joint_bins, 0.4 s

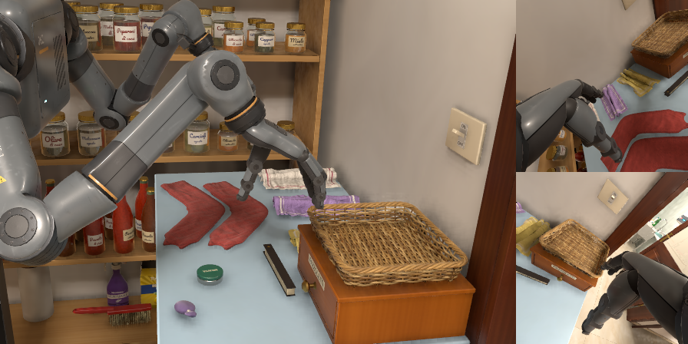R joints 16 35 -2 124 29 -96 24, 550 -295 275, 0 0 -100, 100 0 0, 96, tips 17 -13 122, 29 106 123, 6 107 125, -18 107 121. L joints 16 30 -14 140 21 -110 37, 478 202 301, 0 0 -100, -100 0 0, 96, tips 17 13 122, 29 -106 123, 6 -107 125, -18 -107 121. Torso joints 689. Base. Camera 432 -1114 630, 9 93 -36, 100 -8 4

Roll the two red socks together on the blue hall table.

128 128 129 128 128 128 128 255 128 128 128 128 128 128 128 128 128 128 128 128 129 128 127 128 128 128 128 255 128 128 128 128 128 128 128 128 128 128 128 128 128 128 128 144
